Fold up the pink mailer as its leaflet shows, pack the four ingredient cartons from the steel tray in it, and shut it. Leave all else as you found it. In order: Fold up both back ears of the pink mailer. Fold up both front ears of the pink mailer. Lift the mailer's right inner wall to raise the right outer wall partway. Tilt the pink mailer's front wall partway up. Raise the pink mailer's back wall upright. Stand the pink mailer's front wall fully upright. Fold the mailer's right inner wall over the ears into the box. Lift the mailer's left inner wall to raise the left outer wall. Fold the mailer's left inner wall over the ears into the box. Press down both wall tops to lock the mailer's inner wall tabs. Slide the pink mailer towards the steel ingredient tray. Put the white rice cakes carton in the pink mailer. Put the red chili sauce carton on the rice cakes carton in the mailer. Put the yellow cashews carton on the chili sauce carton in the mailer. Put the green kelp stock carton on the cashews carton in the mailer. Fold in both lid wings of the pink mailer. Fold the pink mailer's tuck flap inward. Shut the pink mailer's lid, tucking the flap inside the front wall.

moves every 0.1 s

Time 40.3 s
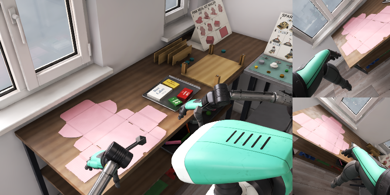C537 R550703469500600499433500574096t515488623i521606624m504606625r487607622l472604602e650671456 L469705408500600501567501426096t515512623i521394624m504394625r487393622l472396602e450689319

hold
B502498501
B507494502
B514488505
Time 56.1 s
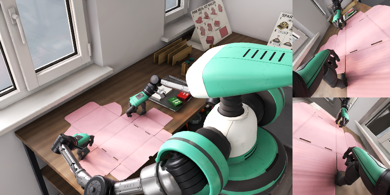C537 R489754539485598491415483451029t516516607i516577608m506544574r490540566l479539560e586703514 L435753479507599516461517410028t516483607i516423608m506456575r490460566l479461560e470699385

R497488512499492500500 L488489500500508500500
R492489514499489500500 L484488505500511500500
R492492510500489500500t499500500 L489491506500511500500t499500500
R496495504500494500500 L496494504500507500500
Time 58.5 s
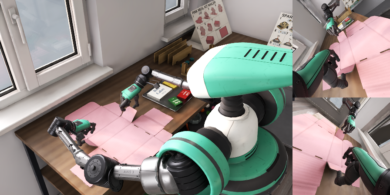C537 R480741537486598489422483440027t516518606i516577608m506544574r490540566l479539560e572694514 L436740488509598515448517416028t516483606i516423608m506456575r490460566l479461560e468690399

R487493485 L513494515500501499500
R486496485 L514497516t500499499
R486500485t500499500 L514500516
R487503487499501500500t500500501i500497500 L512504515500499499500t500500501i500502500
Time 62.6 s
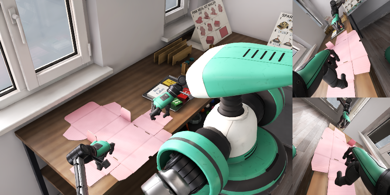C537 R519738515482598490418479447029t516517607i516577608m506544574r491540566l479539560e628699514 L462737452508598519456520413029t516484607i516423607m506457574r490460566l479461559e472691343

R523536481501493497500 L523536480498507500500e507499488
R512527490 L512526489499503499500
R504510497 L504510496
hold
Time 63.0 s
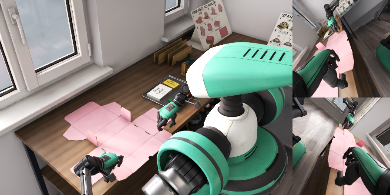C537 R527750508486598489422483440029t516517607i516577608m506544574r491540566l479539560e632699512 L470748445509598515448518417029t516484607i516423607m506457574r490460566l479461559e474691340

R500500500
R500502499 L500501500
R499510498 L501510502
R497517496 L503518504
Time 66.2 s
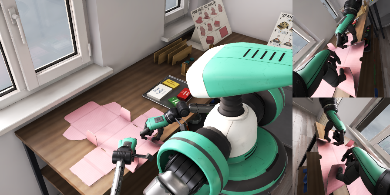C537 R506748487469595494406469483011t517529606i518565608m506543572r490540565l479539559e627713501 L488746468503595531492531405006t517468605i518436606m506457569r491460560l479460554e479705347

R496518494r500500501l500500501 L505518505t500506502m500499506r500500503
R497517496 L504516503t500504501r499500502l500500502
R498510498t500499501 L502510501t500503501m500500501r499500502l500500502
R499509499
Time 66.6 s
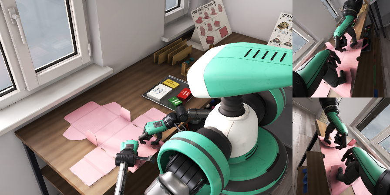C537 R504752485469595495407468483011t517528606i517566608m506543574r490540566l479539560e626715499 L490751470502595531493531405012t516472606i517434608m506456574r490460564l479461557e481707348

L500508501500499500500t502502502r500500502l500500502
Lt503502502
hold
R499506500t502498503 L499505500
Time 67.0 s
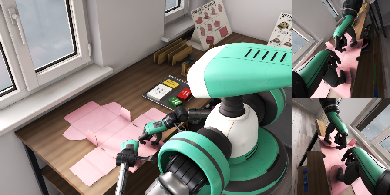C537 R505752485470595495406469483011t516528605i517566608m506543574r490540566l479539560e625715499 L490751470501595531493531405012t516472605i517434608m506457574r490460566l478461560e481708348

R501494502 L497494498t504502503
R504481506 L494481494
R510473512 L488473488
R516475517 L485475482
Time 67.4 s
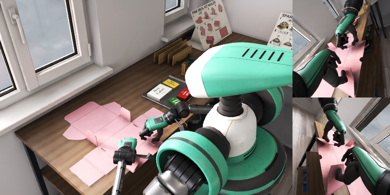C537 R506746488469595495406469484013t518527608i517566608m506543574r490540566l479539560e628712502 L487745467502595531494531405013t519474608i517434608m506457574r490460566l478461560e479704345

R520484521t500501499 L482483478t499499500
R520488523t499499498i500502499 L481488478t498501499i500497500
R515476520t498493498i499508499 L485477486t497507500i499492500
R510462519t497490501i498511500 L490464499t497510500i499489499
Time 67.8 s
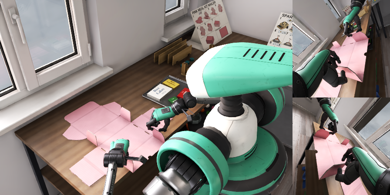C537 R514738497469595495407468484016t517525606i517569607m506543574r490540566l479539560e636701508 L480737459502595531494531405017t517476608i517431608m506457574r490460566l478461560e476693337

R511467533t498492500i499509500 L490468518499502500500
R514484551500499499500 L488483533497505500500t499504499i499496500
R515498562500497498500 L489498536494509501500
R514504563500493498500t501499500 L493507529492512503500
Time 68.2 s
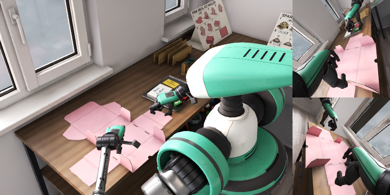C537 R519729512470595495406469483028t515517607i516577607m506543574r490540566l479539560e640689513 L476728468503596529489529405029t516483607i516423607m506457574r490460566l478461560e472696350

R510510554501488496500 L495510521491514503500
R505515543502484495500 L496511517491515503500
R502519535503481494500 L496511517491515503500
R501522533503481494500 L496512518491515503500
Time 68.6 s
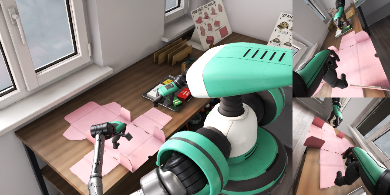C537 R523735534478597491411476462029t516516607i516578607m506543574r490540566l479539560e630695516 L474733477503599513466514407029t516484607i516422608m506457574r490460566l478461560e469699366

R499530530502485495500 L496513518491514503500
R497536525502489496500 L496517516492514503500
R498526514 L498529512494510502500
R500510505 L499538506497506501500
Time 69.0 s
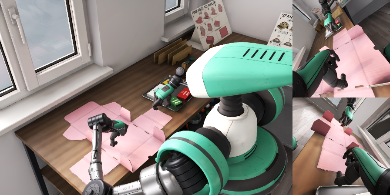C537 R523747544485598489418482447029t516516607i516578607m506543574r490540566l479539560e616700517 L473741484501600501448502414029t516484607i516422608m506457574r490460566l478461560e469699381

L500528502499502501500
L500510500
R500499500500500500500
R500500500 L500500499500500500500
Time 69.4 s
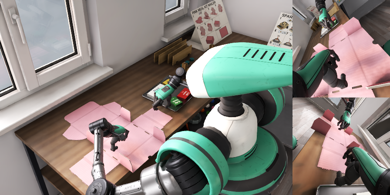C537 R523748544485598490417482447029t516516607i516578607m506543574r490540566l479539560e616700517 L473749484500600500447500415029t516484607i516422608m506457574r490460566l478461560e471701383

hold
R500501499 L500501500
R498508500 L499508501
R495515500 L498516503
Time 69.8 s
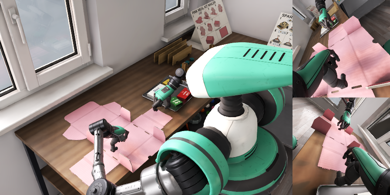C537 R522750544485598490417482447029t516516607i516578607m506543574r490540566l479539560e615700517 L472751484500600500447500415029t516484607i516422608m506457574r490460566l478461560e471701383

R495518500 L498519502
R497515498t500502500i500497500 L499515501
R498509497t500505499i500495500 L500510499
R497504496t500504500 L500510499
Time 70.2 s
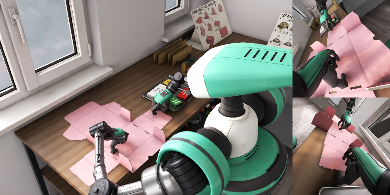C537 R521755543485598490417482447024t516519606i516574607m506543574r490540566l479539560e613702516 L472754485500600501447501415029t516483607i516422607m506457574r490460566l478461560e472703384

R495502496t501504500i501495500
R494501495t500499500i500495500
R495497496i500495500
R497493497i501495500
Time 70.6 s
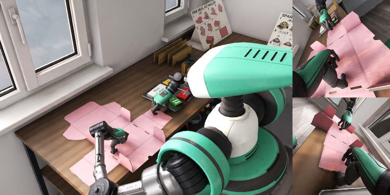C537 R520754543485598490417483446024t515516607i517568608m506543574r490540566l479539560e613703516 L472754485499600501447500415029t516484607i516423607m506457574r490460566l478461560e472703384

R498489498i500495500 Li500500501
R498487497i500495500
R497486496499499502500i500495500
R496485495497498503500i501495500
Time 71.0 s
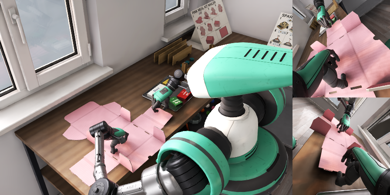C537 R520748542484598490418481446021t514516607i518562608m506543574r490540566l479539560e614701516 L472754485499600501447500415029t516484607i516423607m506457574r490460566l478461560e472703384

R495485493496498504500i501495500
R493486492496498505500i501495500
R492488490495498506500i500495500
R492492489495498506500i500495500
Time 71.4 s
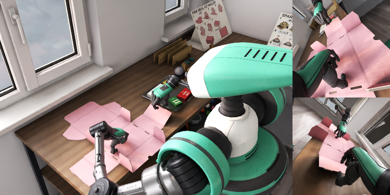C537 R518742540477596484421472445018t514516607i519556608m506543574r490540566l479539560e614701516 L472754485499600501447500415029t516484607i516423607m506457574r490460566l478461560e472703384

R495500490495499505500t502500500i501495500
R498507493496499504500t502502500i500499499
R499509494497499503500t503505499i500498498m500500499r500500499l500500499
Ri500499498m500500498r500501498l500500498
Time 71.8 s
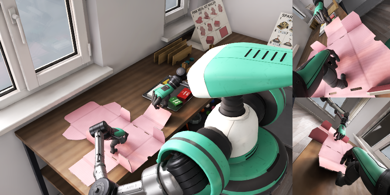C537 R519742539472594481424466445015t514518607i519553607m506543573r490540565l478539559e615703515 L472754485499600501447500415028t515484607i516424607m506457574r490460566l478461560e472703384

Rm500500498 Li499498502
Rm500500498r500500498l501500498
Rr500500499
Li499497501
Lt501500500
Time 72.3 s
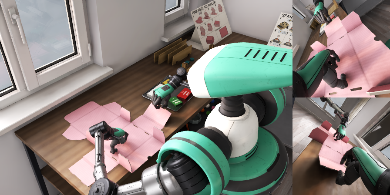C537 R519742539472594481424466445013t514520606i519552606m506543571r490541563l479539557e615703515 L472754485499600501447500415028t515484607i516424607m506457574r490460566l478461560e472703384

hold
Li499496502
hold
Lt501500501
Li499496502
hold
Li499496502
hold
Li499495502
hold
hold
hold
Li499495502
hold
Lt502501500
hold
Li499494502
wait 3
